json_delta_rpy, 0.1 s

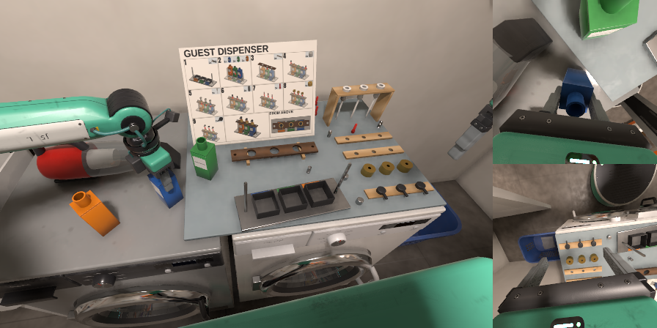R 351 -537 244, 0 0 -100, 0 100 0, 110. L 520 127 93, 0 0 -100, -80 -60 1, 50. Base. Camera 130 -17 568, 64 -13 -76, -20 -98 0

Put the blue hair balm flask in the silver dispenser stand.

{"left": {"position": {"x": -0.1, "y": -0.8, "z": 4.5}, "rotation": {"roll": 0.0, "pitch": 0.0, "yaw": -0.3}, "grip": 0.35}}
